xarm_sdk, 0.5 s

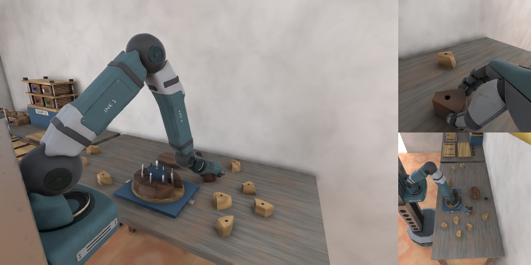R 572 -199 34, 55 26 -79, 44 -90 1, 45, tips 15 16 124, 24 75 126, 6 76 125. Base. Camera -194 -432 514, 88 33 -34, 37 -93 3
arm.set_servo_cartesian([571.9, -199.1, 34.4, 179.5, -37.4, 26.7])
arm.set_gripper_position(395)
arm.move_thumb(15.2, 15.8, 124.4)
arm.move_index(23.8, 75.2, 125.5)
arm.move_middle(6.4, 75.7, 125.3)
base.move(0.0, 0.0, 0.0)

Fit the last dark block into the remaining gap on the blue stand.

arm.set_servo_cartesian([573.9, -198.6, 34.2, 179.7, -24.7, 36.9])
arm.set_gripper_position(263)
arm.move_thumb(15.4, 23.3, 123.5)
arm.move_index(23.4, 71.6, 124.3)
arm.move_middle(6.4, 71.2, 124.3)
base.move(-0.2, 0.0, 0.0)
